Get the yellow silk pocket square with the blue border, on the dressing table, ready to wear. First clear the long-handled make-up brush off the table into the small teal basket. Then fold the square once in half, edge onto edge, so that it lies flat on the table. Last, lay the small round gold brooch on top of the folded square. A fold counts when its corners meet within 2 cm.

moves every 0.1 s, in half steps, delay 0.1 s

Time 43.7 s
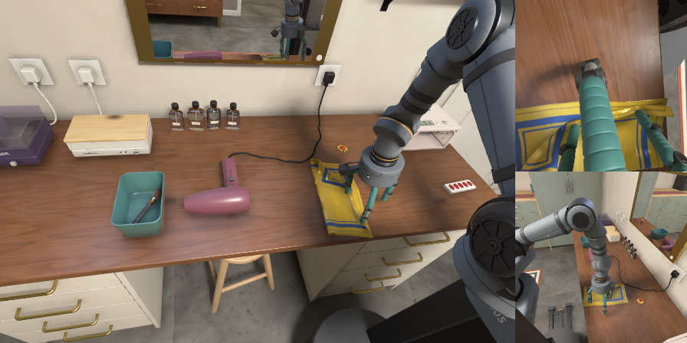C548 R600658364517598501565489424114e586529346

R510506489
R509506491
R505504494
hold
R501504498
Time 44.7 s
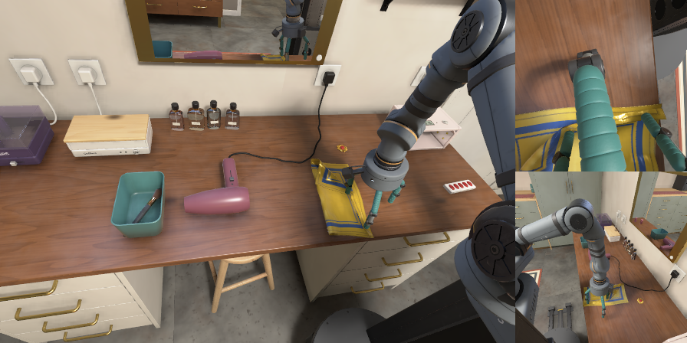C548 R602658362518598498565487425128e588530345

R501488503475500497500e500492576
R503492499483500498500
R501498498494500499500
hold
hold
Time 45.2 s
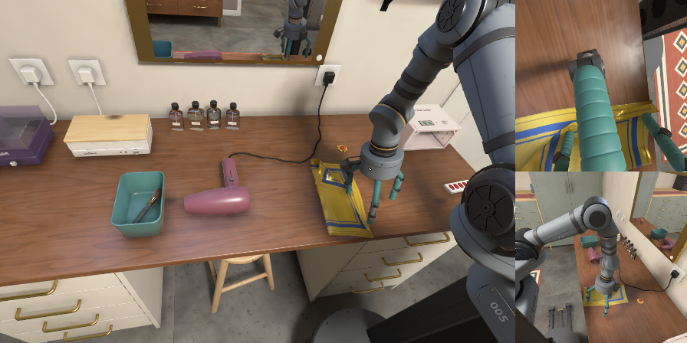C548 R603656362521597485564475428128e587528358

hold
hold
R489494508496506500460
R477490515492510498460
R478492518492510498460
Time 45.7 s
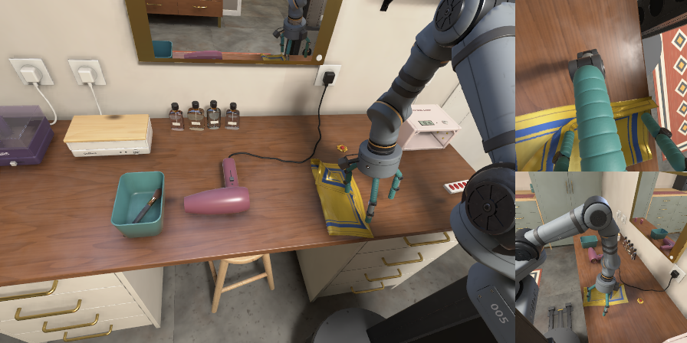C548 R601655363521596482562473426126e587528359

R483496512496508500460
R487498509499508502460
R488500510500508500460
R488502512500506500460
R488502512500506500460
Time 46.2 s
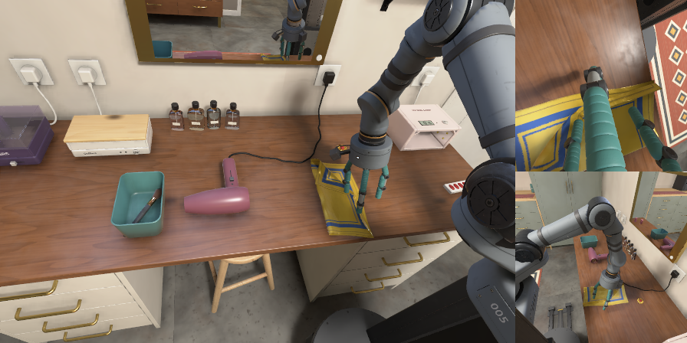C548 R596654367520595477556470423085e584529362

R490502511500506500460
R491502509500508500460
R490504511502508501460
R490504511502506501460
R489506513502506501464
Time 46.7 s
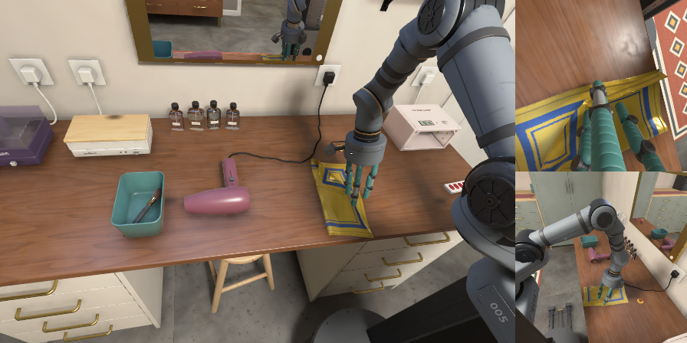C548 R594655370518596477551471419040e583531363

R492506512506506501500
R493508510518508500500
R494508508530508499500
R493506505530504499500
R494504504525502499500
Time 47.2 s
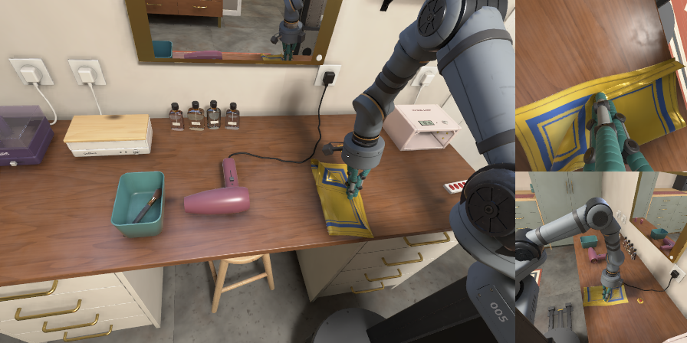C548 R592657372517598490545483412006e581530359

hold
R498500499504500500500
hold
hold
R499496493
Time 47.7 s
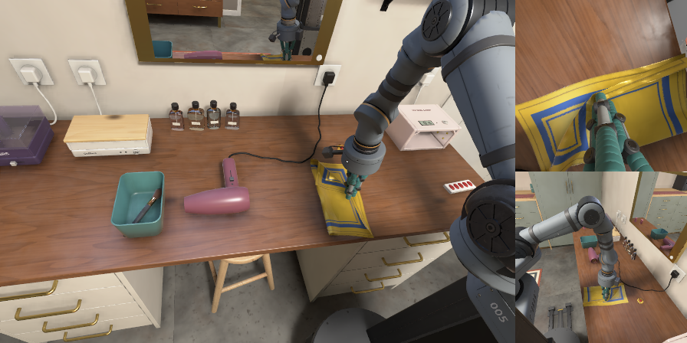C548 R591658373517599499545491411006e580529353

R500494487
R502498483
R502506483
R502506487
hold
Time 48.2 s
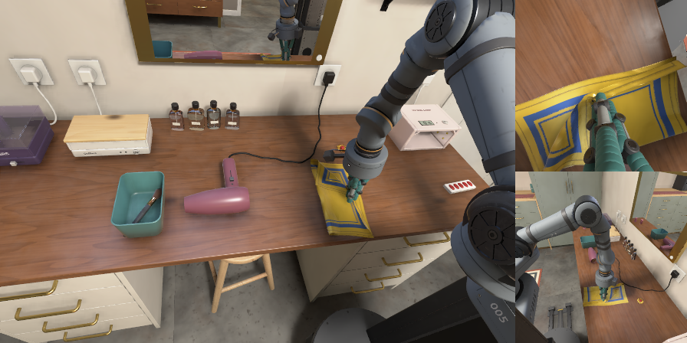C548 R591658369517599499545491411006e580529351

hold
hold
R505500509504500500540
R512500517509500500540
R512498517507500499540
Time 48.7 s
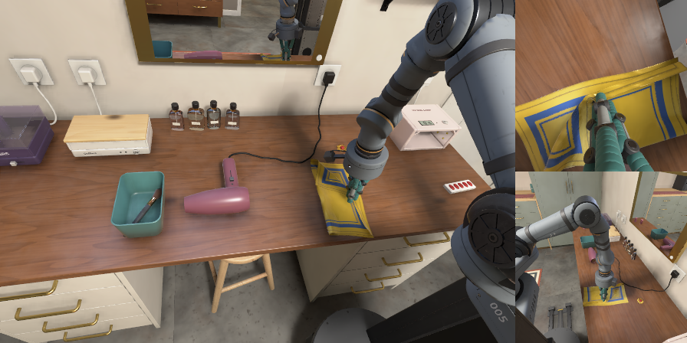C548 R592658370517598501545493411006e580529350

R508498515501500498540
R508498515498500499540
R508500515498500499540
R510500512500500500540
R510500512500500500540
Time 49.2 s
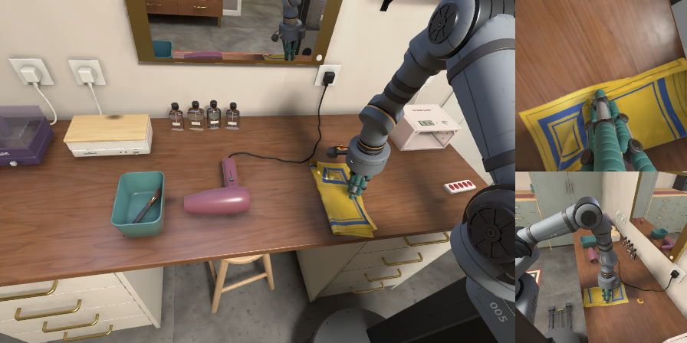C548 R594657374518598502545494411019e582530351

R509500513500500500540
R509504513500500500540
R510506512500500500540
R508508511500500500540
R509510513500500500540
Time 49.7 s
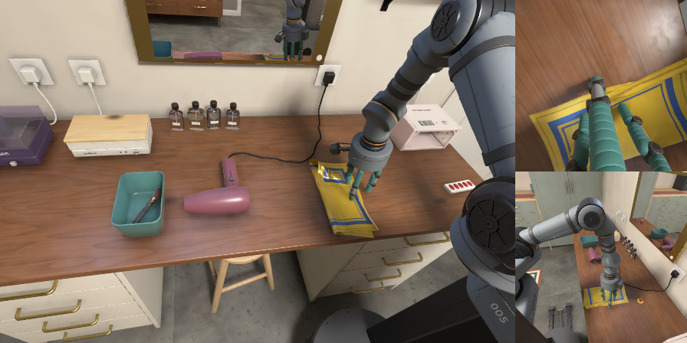C548 R597657377518598502545494411064e584530354

R511510514500500500540
R511510514500500500540
R511510514501500498539
R507510512501500498500
R504508506
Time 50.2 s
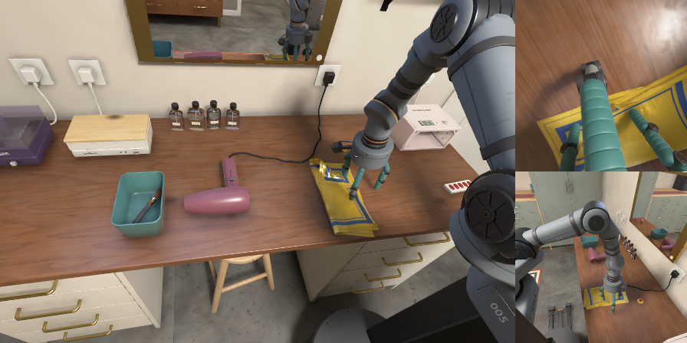C548 R599659381517598501544493411109e587531357

hold
hold
hold
hold
hold
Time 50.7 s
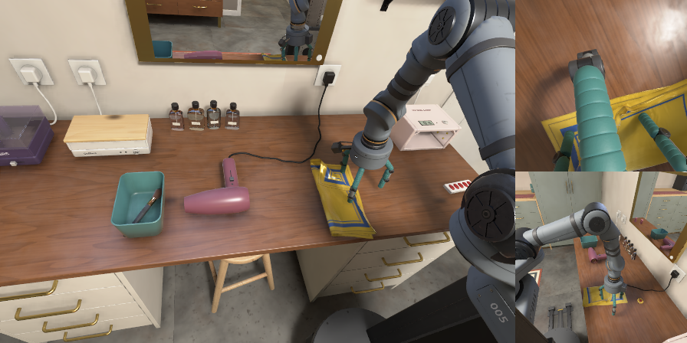C548 R600660381518598501544493411127e587533358

hold
R500484500
R500472500e502470501
R502480501e503480504
R502494501
